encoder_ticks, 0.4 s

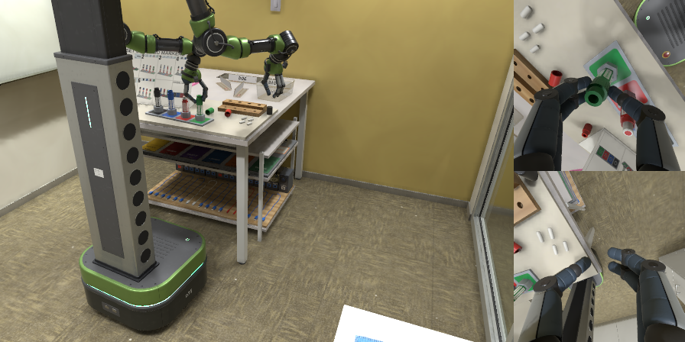R joints 33 12 79 38 -103 76, 483 -405 937, 0 0 -100, -25 -97 0, 24, tips 0 -21 145, 12 20 147, -12 20 147. L joints -42 10 74 -1 -109 -1, 400 -63 879, 18 -17 -97, -71 66 -25, 22, tips 0 20 145, 12 -19 147, -12 -19 147. Torso joints 807. Base. Camera -1124 -1146 1437, 80 40 -45, 46 -89 2
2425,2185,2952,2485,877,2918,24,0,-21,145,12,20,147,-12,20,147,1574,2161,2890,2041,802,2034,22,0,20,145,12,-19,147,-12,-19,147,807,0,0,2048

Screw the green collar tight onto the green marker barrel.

2425,2185,2953,2485,877,2918,24,0,-21,145,12,20,146,-12,20,147,1561,2155,2898,1804,927,1401,7,0,10,141,12,-9,143,-12,-10,144,807,0,0,2048
